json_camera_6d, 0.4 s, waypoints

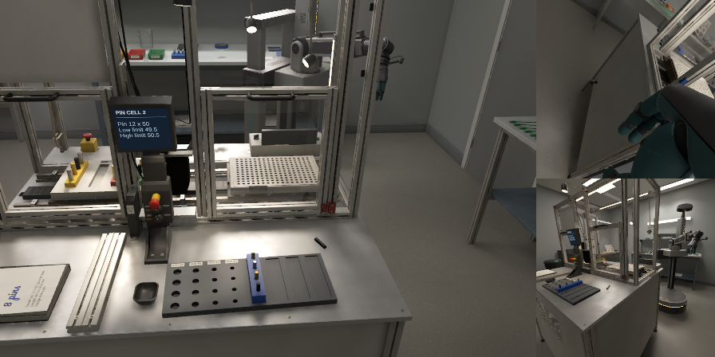R 521 -385 2017, -2 87 48, -28 46 -84, 40, tips 15 20 122, 21 75 123, 4 75 123, -13 76 119, -28 77 107. Base. Camera 1718, 2 -87 -49
{"arm": {"position": [0.521, -0.385, 2.017], "rotation": [0.959, 0.157, -0.237, -0.283, 0.458, -0.843], "gripper": 0.040, "thumb": [0.015, 0.020, 0.122], "index": [0.021, 0.075, 0.123], "middle": [0.004, 0.075, 0.123], "ring": [-0.013, 0.076, 0.119], "little": [-0.028, 0.077, 0.107]}, "base": [0.000, 0.000, 0.000]}

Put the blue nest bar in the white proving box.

{"arm": {"position": [0.521, -0.385, 2.017], "rotation": [0.959, 0.158, -0.236, -0.283, 0.458, -0.843], "gripper": 0.041, "thumb": [0.015, 0.020, 0.122], "index": [0.021, 0.075, 0.123], "middle": [0.004, 0.075, 0.123], "ring": [-0.013, 0.075, 0.119], "little": [-0.028, 0.077, 0.108]}, "base": [0.029, 0.008, -0.030]}
